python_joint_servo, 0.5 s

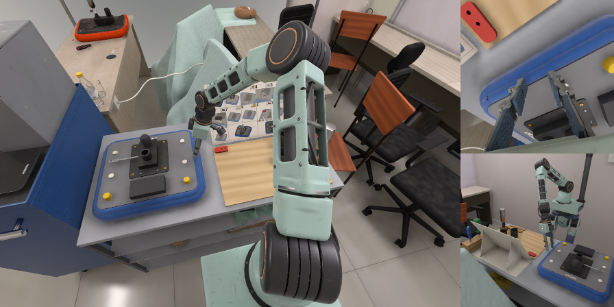R joints 21 55 40 96 -31 34 -46, 570 137 106, 8 26 -96, -96 28 0, 43. Torso joints 391. Base. Camera -6 118 771, 61 -14 -78, -23 -97 0
arm.servo_j([0.370, 0.965, 0.696, 1.680, -0.540, 0.596, -0.798])
arm.gripper.move(0.043)
torso.move(0.391)
base.move(0.000, 0.000, 0.000)

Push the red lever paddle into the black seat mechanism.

arm.servo_j([0.623, 1.205, 0.826, 1.415, -0.551, 0.825, -1.332])
